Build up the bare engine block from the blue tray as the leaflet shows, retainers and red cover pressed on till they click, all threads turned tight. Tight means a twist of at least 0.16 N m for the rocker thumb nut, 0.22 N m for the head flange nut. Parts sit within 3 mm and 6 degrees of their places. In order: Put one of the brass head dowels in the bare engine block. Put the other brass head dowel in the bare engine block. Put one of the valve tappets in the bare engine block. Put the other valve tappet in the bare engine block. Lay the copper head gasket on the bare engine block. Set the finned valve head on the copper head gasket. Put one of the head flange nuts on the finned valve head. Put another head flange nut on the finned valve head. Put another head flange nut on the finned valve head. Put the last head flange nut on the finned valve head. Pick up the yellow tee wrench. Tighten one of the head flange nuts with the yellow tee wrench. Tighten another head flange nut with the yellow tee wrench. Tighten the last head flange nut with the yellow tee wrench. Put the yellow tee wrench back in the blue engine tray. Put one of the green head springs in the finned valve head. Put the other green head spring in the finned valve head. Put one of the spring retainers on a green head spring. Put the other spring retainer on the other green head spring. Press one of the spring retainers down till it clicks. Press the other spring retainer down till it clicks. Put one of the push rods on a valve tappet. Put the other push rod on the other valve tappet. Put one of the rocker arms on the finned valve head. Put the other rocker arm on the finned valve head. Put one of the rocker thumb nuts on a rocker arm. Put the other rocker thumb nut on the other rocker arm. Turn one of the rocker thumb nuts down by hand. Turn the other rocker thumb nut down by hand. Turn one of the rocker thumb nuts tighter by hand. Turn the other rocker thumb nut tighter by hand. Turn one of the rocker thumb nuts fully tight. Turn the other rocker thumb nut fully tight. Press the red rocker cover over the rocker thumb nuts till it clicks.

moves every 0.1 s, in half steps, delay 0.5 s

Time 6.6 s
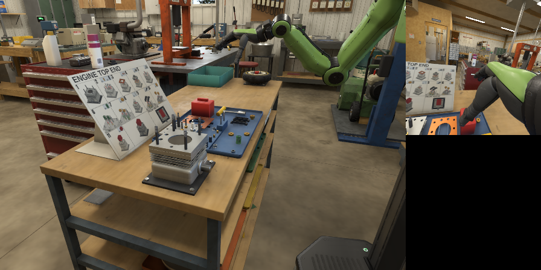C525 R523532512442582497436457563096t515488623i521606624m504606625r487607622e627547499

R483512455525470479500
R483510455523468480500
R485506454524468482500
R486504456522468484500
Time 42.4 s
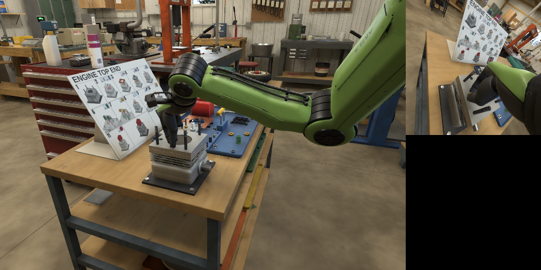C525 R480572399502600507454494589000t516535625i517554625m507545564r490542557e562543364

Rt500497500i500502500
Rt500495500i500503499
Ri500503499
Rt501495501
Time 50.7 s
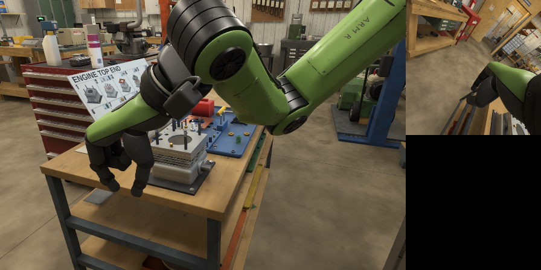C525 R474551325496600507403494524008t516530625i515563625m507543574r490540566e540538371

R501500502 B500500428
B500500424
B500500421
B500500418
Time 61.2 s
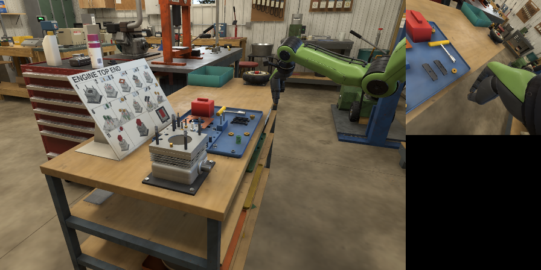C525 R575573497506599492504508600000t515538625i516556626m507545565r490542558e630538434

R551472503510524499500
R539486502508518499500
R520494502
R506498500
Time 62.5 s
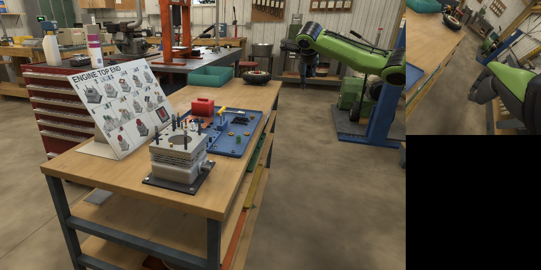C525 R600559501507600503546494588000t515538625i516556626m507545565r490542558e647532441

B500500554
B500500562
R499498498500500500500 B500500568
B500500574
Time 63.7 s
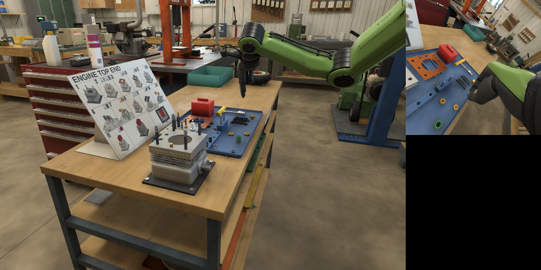C525 R532559470505600505504495600000t515538625i516556626m507545565r490542558e603532437

B500500547
B500500537
R501500502 B500500526
B500500514
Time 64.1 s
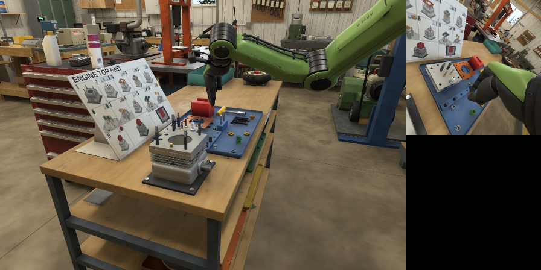C525 R502559441504600506480495598000t515538625i516556626m507545565r490542558e577532425

R503500501
hold
hold
R500498500
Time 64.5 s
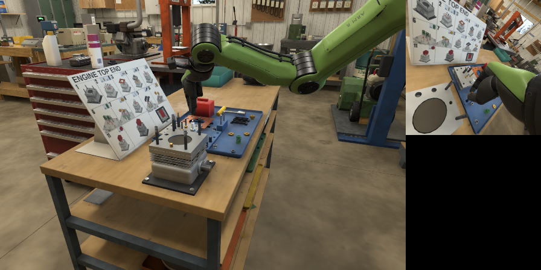C525 R491559425503600507469494595000t515538625i516556626m507545565r490542558e567532418

hold
hold
R500500500
hold
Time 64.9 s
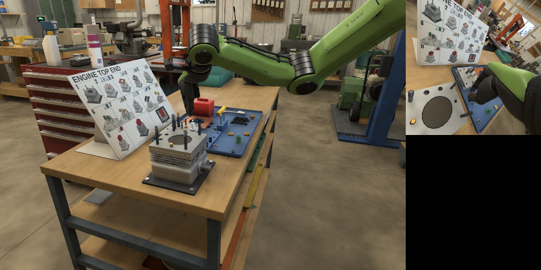C525 R491559424503600507468494595000t515538625i516556626m507545565r490542558e566532417

hold
R496502493500494500500
R491504486500486500500
R489506480500480500500
R488508475500476500500
R489506478500480500500
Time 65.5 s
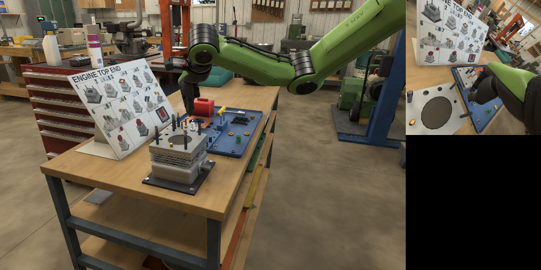C525 R491559425503600507468494595000t515538625i516556626m507545565r490542558e566532417

R491504484500486500500
R495502491500492500500
R499502496
hold
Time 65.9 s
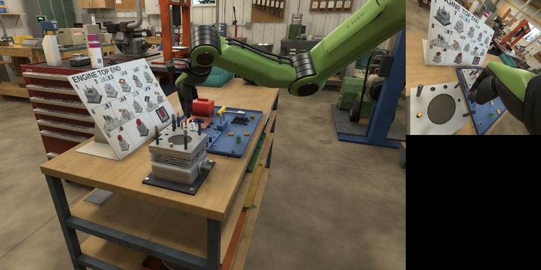C525 R488560421502600507456494590000t515538625i516556626m507545565r490542558e567534416

hold
hold
R504512507500504500500
R506526513500506500500
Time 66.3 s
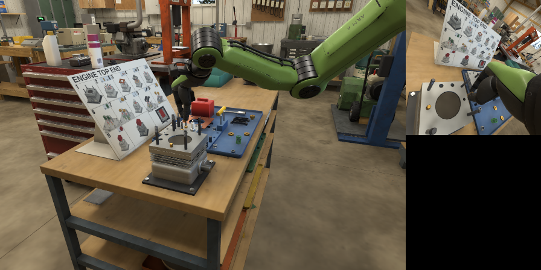C525 R487561419502600508450494586000t515538625i516556626m507545565r490542558e568534416

R506532511500502500500
R501532504501496502500
R500526500501492502500
R502520499500494500500
hold
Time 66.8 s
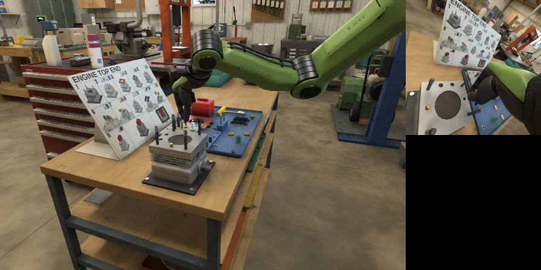C525 R488563420502600507451494587000t515538625i516556626m507545565r490542558e568534416

hold
hold
R500500500
hold
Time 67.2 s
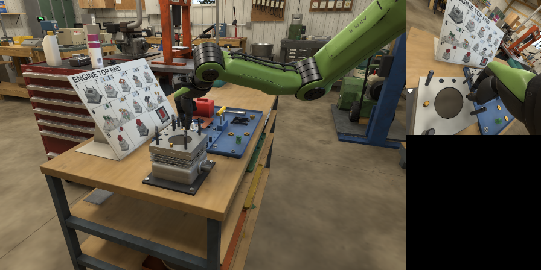C525 R488569421501600508449494586000t515538625i516556626m507545565r490542558e571536416

hold
R500502500
R500506500500498500500
R500508500
R500506500500498500500
R500504500
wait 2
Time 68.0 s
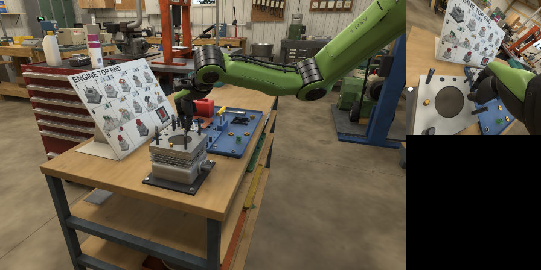C525 R488570421501600507448494585000t515538625i516556626m507545565r490542558e572536416

hold
hold
R500502500500498500500
R500506500
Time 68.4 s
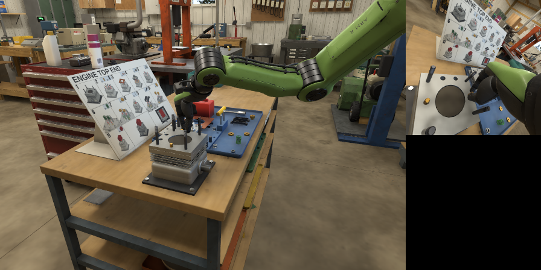C525 R488571421501600507447494585000t515538625i516556626m507545565r490542558e572536416

hold
hold
Rt502507498i501495498
Rt500502499i500498499
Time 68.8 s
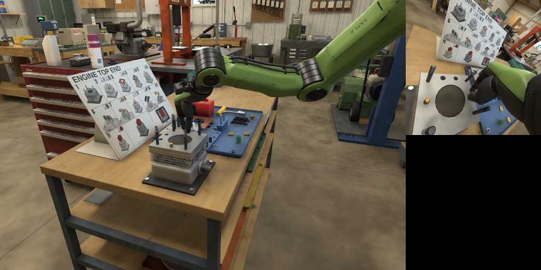C525 R488572421501600507447494584000t515537625i516556626m507545565r490542558e572536416

Rt500499500i500501500
Rt500497500i500502500
Rt500496500i500503500
Rt500495500i499503500
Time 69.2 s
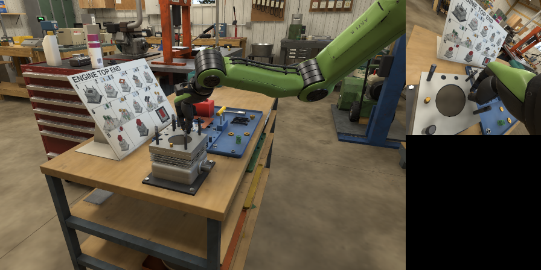C525 R488572421501600507446494584000t515538625i516556626m507545565r490542558e572537416

Rt500494501i499503500m500498503r500499504
Rm500499505r500499505
Rt501495501m500501504r500498506
Rm499501504r500499504
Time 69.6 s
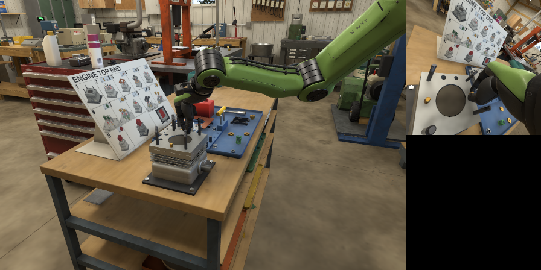C525 R488572421501600507446494584000t515537624i516558626m507545565r490542558e572537416

R500500500t501496500m499501503r500499503
R500486500500504500500r500500502
R500474500500508500500t500497500m500500502
R500476500t500501500
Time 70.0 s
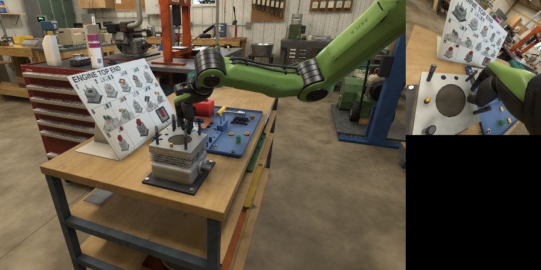C525 R488572421501600507446494584004t515533624i515562626m507543569r490541562e572537416

Rt500502500
Rt500503500m500499501
hold
hold
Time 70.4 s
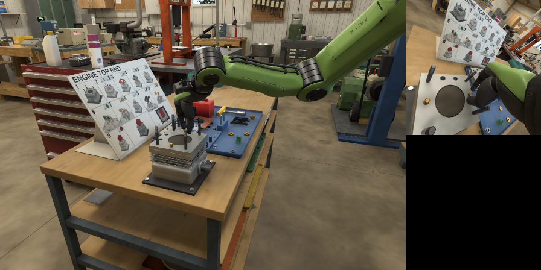C525 R488570421501600507448494585009t515529624i515562626m506545572r490540566e572536416

R500480500500506500500
R500458500500512500500
R499440498500514500500
R499434498500514500500
R500440500500512500500
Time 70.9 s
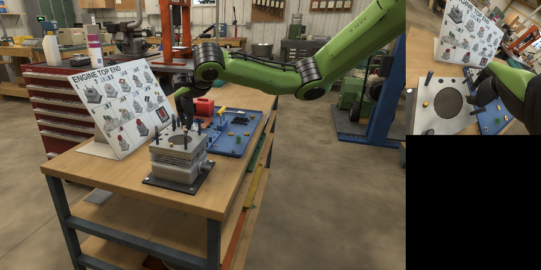C525 R488568421501600508450494586006t516532624i515562626m506544574r490540566e571536416

R501454502500508500500
R501474502
hold
hold
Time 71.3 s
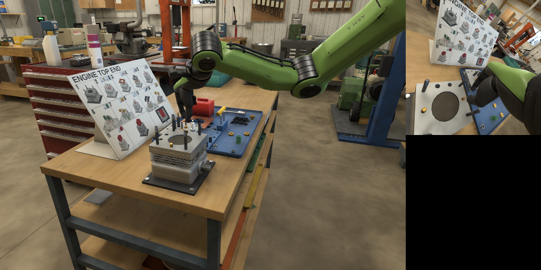C525 R488561421502600507456494589006t516532624i515562626m506544574r490540566e567534416

hold
B500500502
B500500507
B500500516
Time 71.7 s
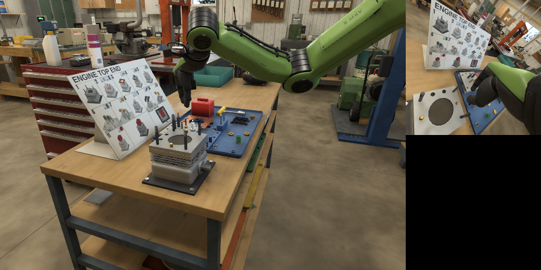C525 R488551421502600507461494592006t516532624i515562626m506544574r490540566e563531416

B500500524
R499500496 B500500532
B500500540
B500500548
B500500554
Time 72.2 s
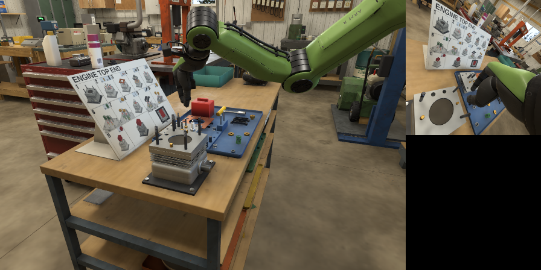C525 R487551419502600507460494591006t516532624i515562626m506544574r490540566e561531415

B500500560
R501498497 B500500565
B500500570
B500500575
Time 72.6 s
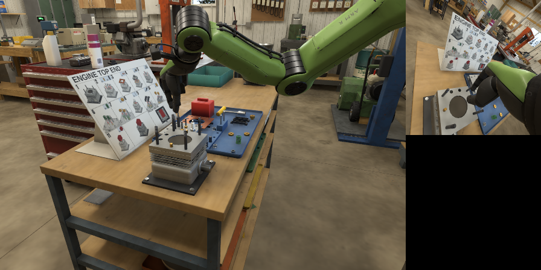C525 R480551406501600507452494588006t516532624i515562626m506544574r490540566e555531409

R499500498 B500500579
B500500581
B500500583
B500500584
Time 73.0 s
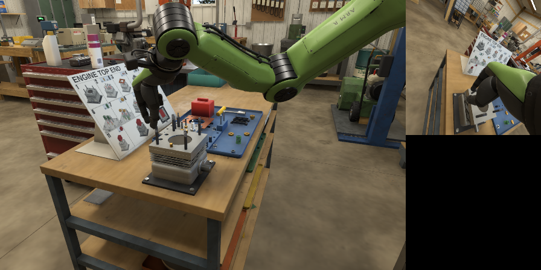C525 R470551378500600507438494578006t516532624i515562626m506544574r490540566e543531394

B500500585
B500500584
B500500582
B500500580
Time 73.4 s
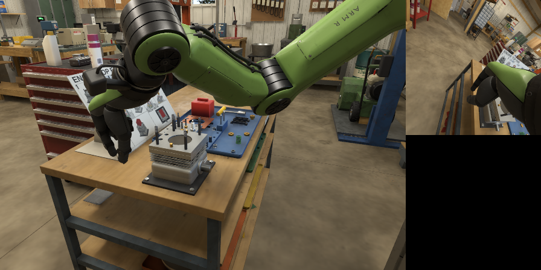C525 R464551339498600507421494562006t516532624i515562626m506544574r490540566e532531371

B500500578
B500500574
B500500569
B500500563
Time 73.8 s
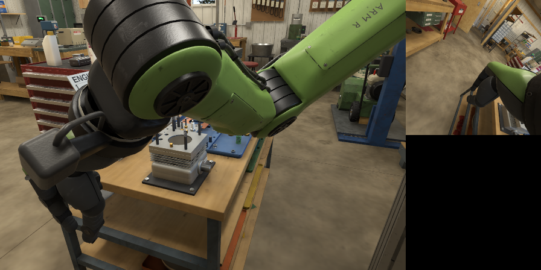C525 R470551291496600506407494537006t516532624i515562626m506544574r490540566e526531338

B500500558
R501500502 B500500551
B500500545
B500500537
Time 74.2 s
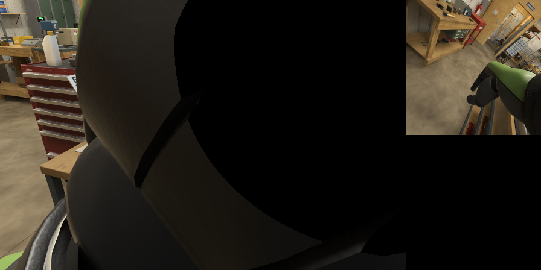C525 R484551255495600505401494516006t516532624i515562626m506544574r490540566e528531314

B500500529
B500500521
B500500513
R498500501 B499500505
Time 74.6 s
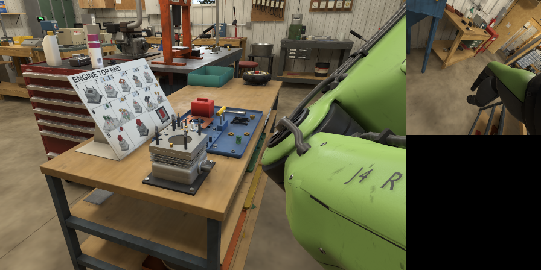C525 R497551234494600505400494501006t516532624i515562626m506544574r490540566e531531301

B493500500
B482500499
R502498506500500500500 B469500500
B458500500
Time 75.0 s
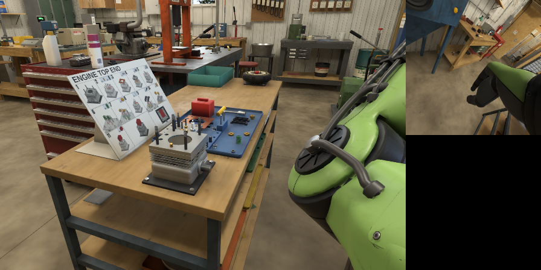C525 R507551221494600504401494491006t516532624i515562626m506544574r490540566e535531291

B449500500
B441500500
B437500501
B434500501
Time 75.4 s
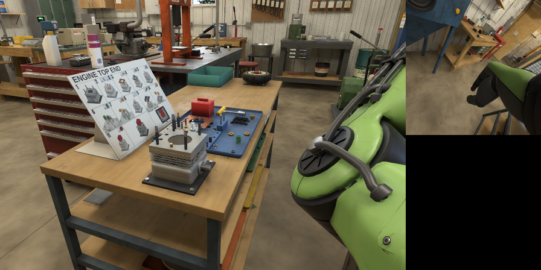C525 R508551223494600504401494491006t516532624i515562626m506544574r490540566e535531294

R500498500 B435500501
B438500500
B444500500
B452500500
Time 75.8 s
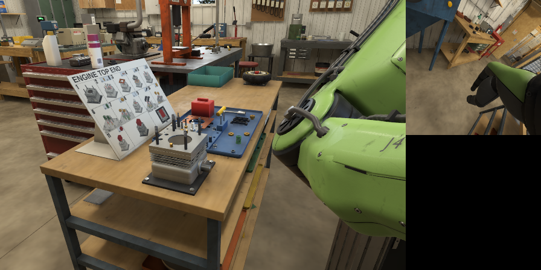C525 R508551245494600504401494491006t516532624i515562626m506544574r490540566e535531315

B462500501
B473500500
B485500500
B495500498
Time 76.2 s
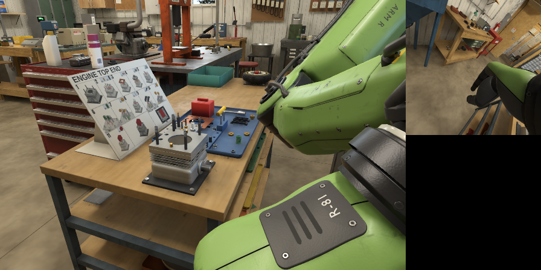C525 R509550273494600504401494490006t516532624i515562626m506544574r490540566e536531342

B500500493
B501500485
B501500476
R499498504 B500500468
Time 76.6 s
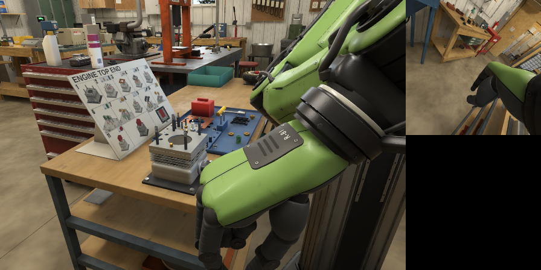C525 R509550291494600504401494490006t516532624i515562626m506544574r490540566e536531361

R499500504 B500500461
B500500454
R500500500 B500500447
B500500441
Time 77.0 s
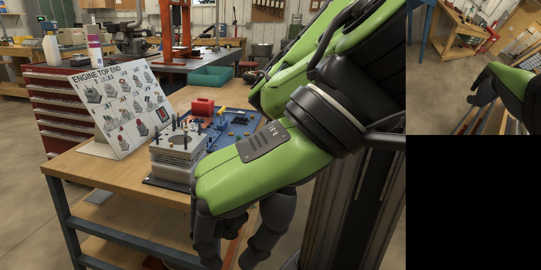C525 R506551293494600504400494493006t516532624i515562626m506544574r490540566e535531364

R499498503500502500500 B500500436
B500500431
B500500426
B500500422
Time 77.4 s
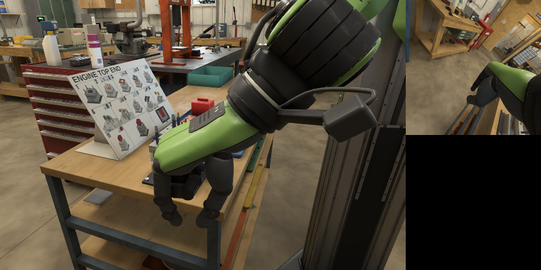C525 R494551311494600505400494505006t516532624i515562626m506544574r490540566e530531378

B500500419
B500500418
B500500416
B500500415
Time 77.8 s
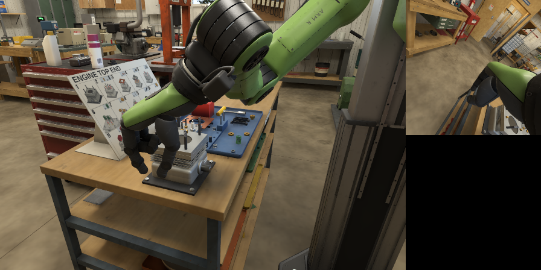C525 R478551340496600506403494525006t516532624i515562626m506544574r490540566e527530400

B500500415
B500500416
B500500418
B500500420
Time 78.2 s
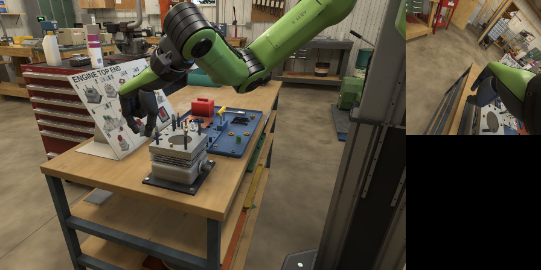C525 R467551380497600507412494548006t516532624i515562626m506544574r490540566e529530427

B500500424
B500500428
B500500432
B500500437
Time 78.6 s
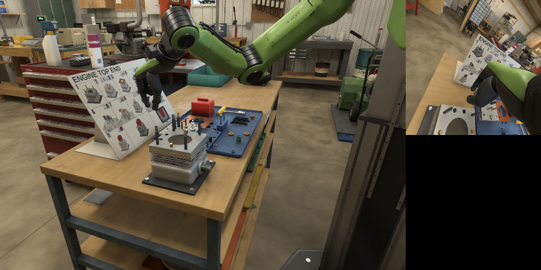C525 R466551418499600508425494566006t516532624i515562626m506544574r490540566e535530446

B500500443
B500500450
B500500457
R499500498 B500500464
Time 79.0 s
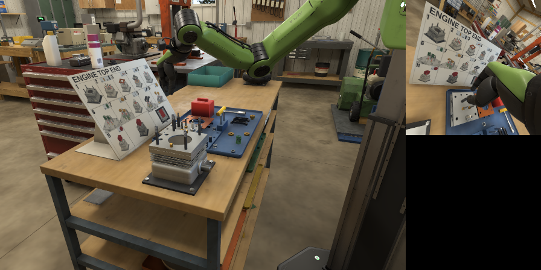C525 R474551456501600508442494581006t516532624i515562626m506544574r490540566e548530468

B500500472
B500500480
R499500498500498500500 B500500488
hold
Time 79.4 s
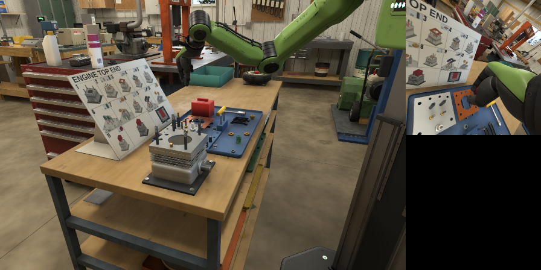C525 R485551483502600507457494590006t516532624i515562626m506544574r490540566e560530482

hold
R499502498500498500500t499499500 B500500500
R499512490499490498500t500496500i500504500
R500522479501482496500t500496500
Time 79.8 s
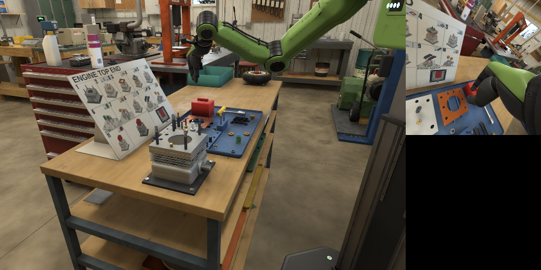C525 R493551496502600507465494593006t516532624i515562626m506544574r490540566e567530489

R500534468501472496500t500497500
R502542460500466494500
R502544455500462494500
R504544455500462494500
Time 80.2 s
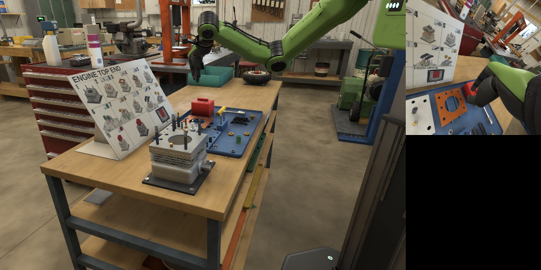C525 R493551497502600507465494593006t515532624i515562626m506544574r490540566e568531489

R506544454501462496500
R508542453501462496500
R512542452501462496500
R513540450501462497500
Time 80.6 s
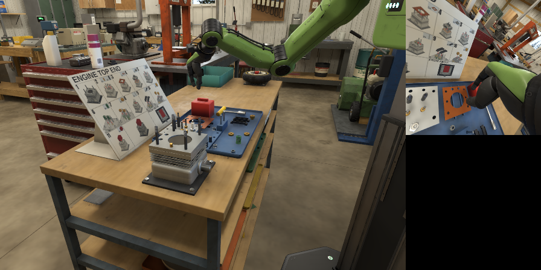C525 R494559490505599508445496583011t515528624i515565626m506544574r490540566e573536486

R515540449502462499500
R517538448502460499500
R519536448502462499500
R521534447503462501500
